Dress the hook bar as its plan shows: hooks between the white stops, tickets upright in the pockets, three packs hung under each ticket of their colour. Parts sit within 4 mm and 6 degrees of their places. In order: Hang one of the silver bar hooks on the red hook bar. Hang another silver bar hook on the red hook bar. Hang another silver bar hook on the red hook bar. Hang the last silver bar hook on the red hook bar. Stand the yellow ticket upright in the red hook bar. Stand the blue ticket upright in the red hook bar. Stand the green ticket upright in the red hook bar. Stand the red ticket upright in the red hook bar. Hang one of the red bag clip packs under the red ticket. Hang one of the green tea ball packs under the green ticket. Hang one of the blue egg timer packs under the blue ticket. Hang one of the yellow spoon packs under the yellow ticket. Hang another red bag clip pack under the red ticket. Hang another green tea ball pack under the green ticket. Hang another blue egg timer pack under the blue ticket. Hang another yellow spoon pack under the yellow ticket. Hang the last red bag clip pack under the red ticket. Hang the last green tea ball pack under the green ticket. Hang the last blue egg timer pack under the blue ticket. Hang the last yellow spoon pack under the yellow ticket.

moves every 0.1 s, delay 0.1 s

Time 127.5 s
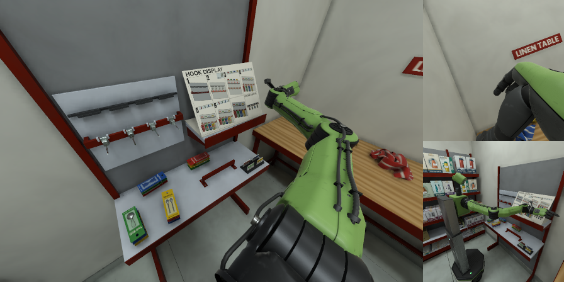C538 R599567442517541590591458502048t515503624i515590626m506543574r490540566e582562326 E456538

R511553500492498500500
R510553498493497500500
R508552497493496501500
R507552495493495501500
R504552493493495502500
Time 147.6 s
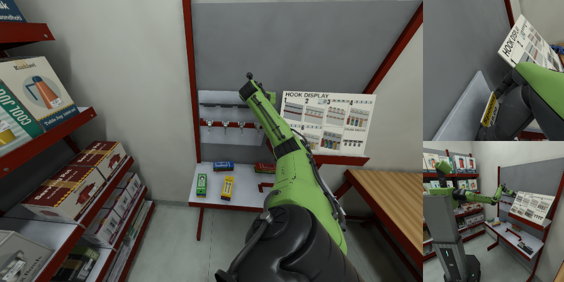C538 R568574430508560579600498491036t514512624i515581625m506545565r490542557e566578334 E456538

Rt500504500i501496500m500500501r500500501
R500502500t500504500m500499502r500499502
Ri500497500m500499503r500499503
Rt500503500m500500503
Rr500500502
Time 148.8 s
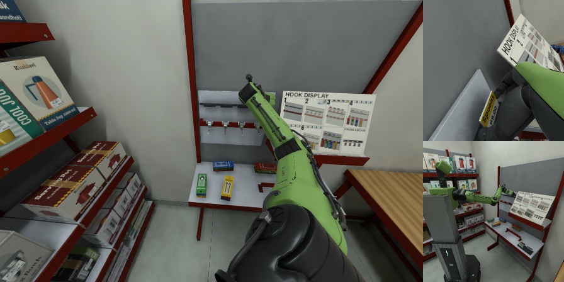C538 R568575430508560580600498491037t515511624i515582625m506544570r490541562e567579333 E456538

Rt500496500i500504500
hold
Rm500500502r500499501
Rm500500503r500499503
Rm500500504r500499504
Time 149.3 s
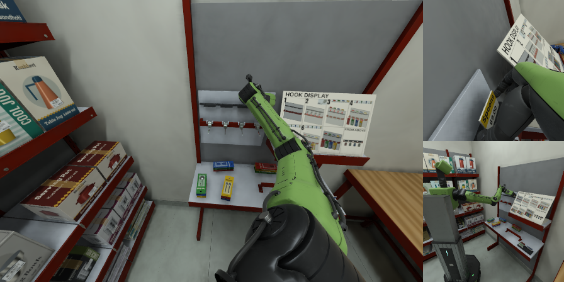C538 R568575430508560580600498491043t515507624i515586625m506544571r490541563e567579333 E456538

hold
hold
Rm500500501
R499498497500500499500t500497500i500504500
R498495493500501499500
R498491488499502499500t500497500
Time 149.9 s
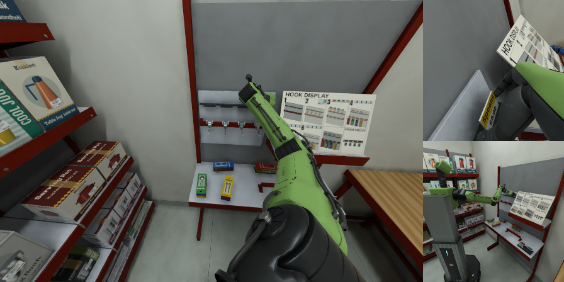C538 R568574429510560580599497490046t515505624i515589626m506544574r490540566e567578333 E456538

R497486482499504498500
R492480479500502497500i500501500
R485474479501498495500
R478471484503492493500
R471472492505487492500
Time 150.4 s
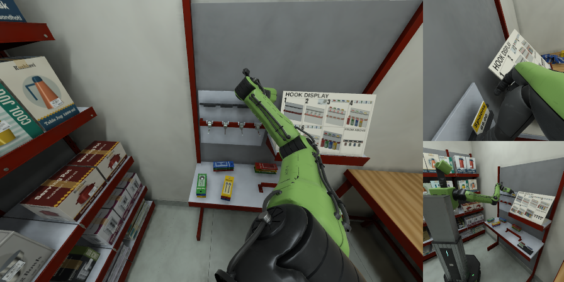C538 R562563420512558581599490492048t515504624i515590625m506544574r490540566e570575332 E456538

R466473500507483491500
R463475504508480491500
R462478505508479491500
R461480505508480491500
R464482503508481492500
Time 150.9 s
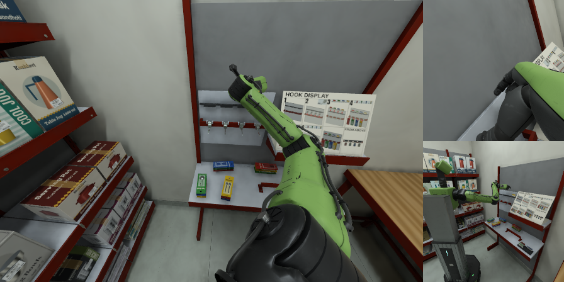C538 R543550421491546589593472524048t515504624i515590625m506544574r490540566e572574332 E456538

R468485501507484493500
R475489500506488495500
R482492500504491497500
R489495500502495498500
R495498500501497499500
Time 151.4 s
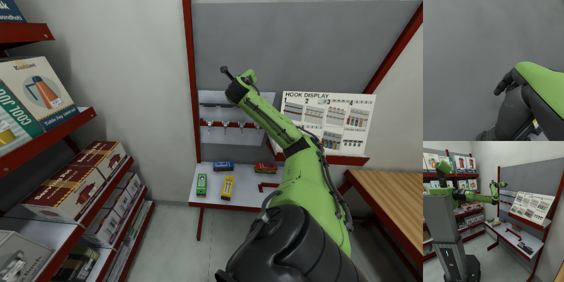C538 R530544421477539589584462539048t515504624i515590625m506544574r490540566e572575331 E456538

hold
R500500500
hold
R500500500500500500500 B500500496
B500500485
B500500469
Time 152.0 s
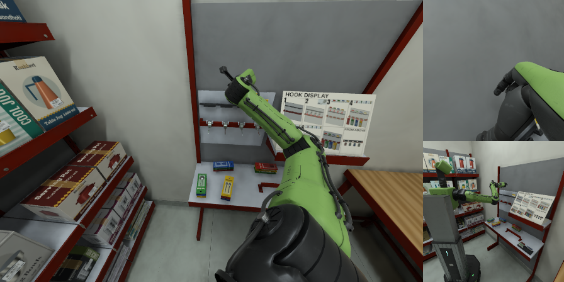C538 R530544421476539589583461539048t515504624i515590625m506544574r490540566e573575331 E456538

R502499499 B501500454
R503499499 B500500443
B500500435
R501500500500500500500 B500500429
B500500428
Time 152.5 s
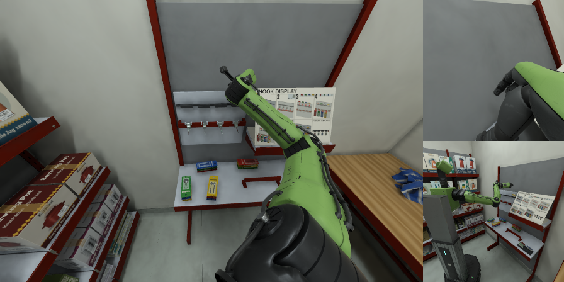C538 R531544421477539589584461539048t515504624i515590625m506544574r490540566e572574331 E456538

B499500432
B498500439
B499500448
B499500462
R498500499 B499500478
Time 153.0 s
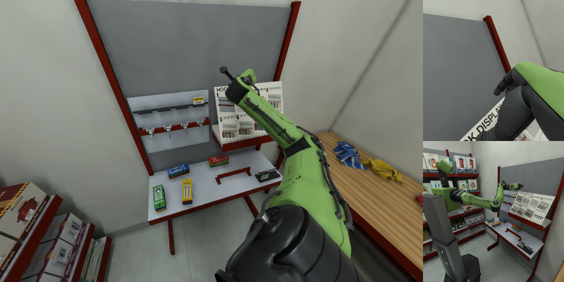C538 R531544422477539589584461539048t515504624i515590625m506544574r490540566e573574331 E456538

R497500500 B500500491
R497500500 B505500490
R498500500 B512499481
R500500501 B520499470
B527499463
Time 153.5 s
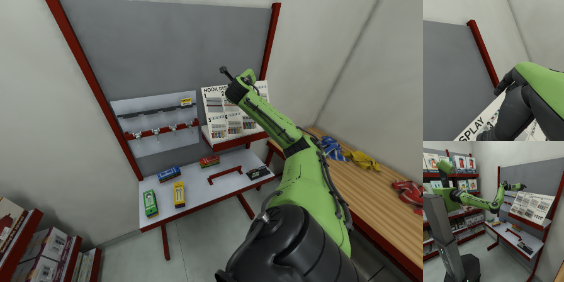C538 R530544421476539589583461539048t515504624i515590625m506544574r490540566e573575332 E456538

R500501502 B534499455
B539498446
B543498437
R501500500 B546498432
B548498428
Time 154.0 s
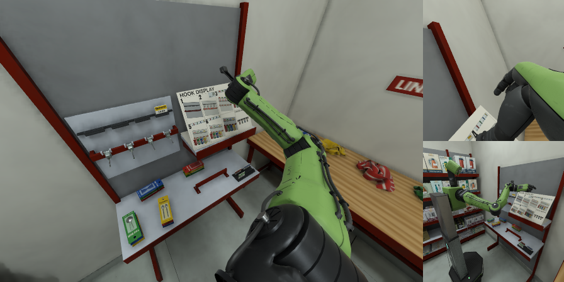C538 R530544421477539589584461539048t515504624i515590625m506544574r490540566e574574332 E456538

B549497425
B548497425
B546498427
B543498433
B539498438
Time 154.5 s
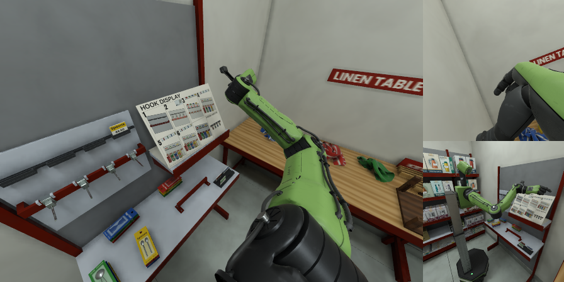C538 R531544421477539589584461539048t515504624i515590625m506544574r490540566e573574331 E456538

B534499446
B527499456
B520500467
R500499498 B513500478
hold
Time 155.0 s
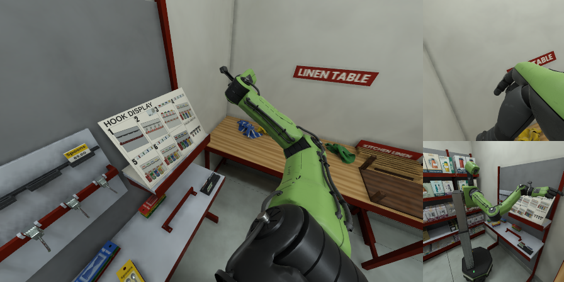C538 R531544421477539589584461539048t515504624i515590625m506544574r490540566e572574331 E456538

R499499498
hold
hold
hold
hold
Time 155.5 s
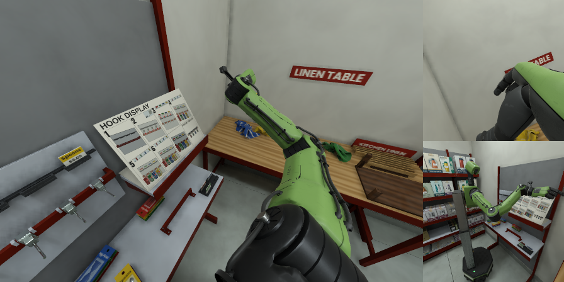C538 R530544421476539589583461539048t515504624i515590625m506544574r490540566e572575332 E456538

hold
hold
hold
hold
hold
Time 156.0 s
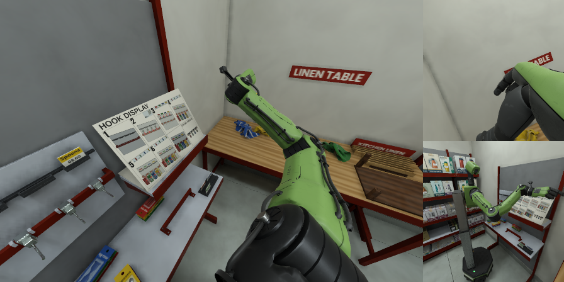C538 R530544421476539589583461539048t515504624i515590625m506544574r490540566e572575331 E456538

R499504502499499500500
R497509505
R495519511497497499500
R493528515496496499500
R491537518495495499500
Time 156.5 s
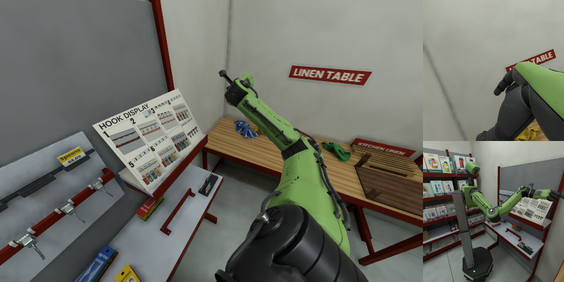C538 R528554426473543586581462545048t515504624i515590625m506544574r490540566e570578331 E456538

R490543519494494499500
R490547518494493499500
R490549516494493499500
R490550513494494499500
R490552511494494499500
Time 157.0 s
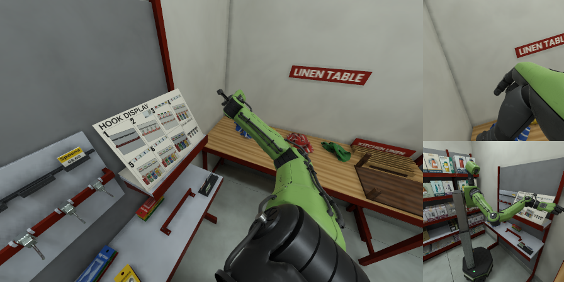C538 R523577434465552578575466557048t515504624i515590625m506544574r490540566e566589330 E456538

R491552509494494499500
R491553506495494500500
R491553503495494500500
R491553501495494500500
R491553498495494500500
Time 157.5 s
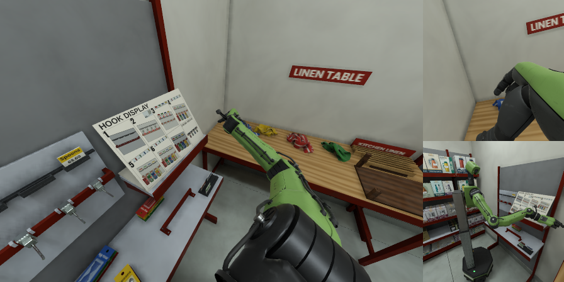C538 R518606437457560568568472568048t515504624i515590625m506544574r490540566e562599326 E456538

R492553496495494500500
R492553494495495501500
R492553491495495501500
R492552488495494501500
R492552486495494501500
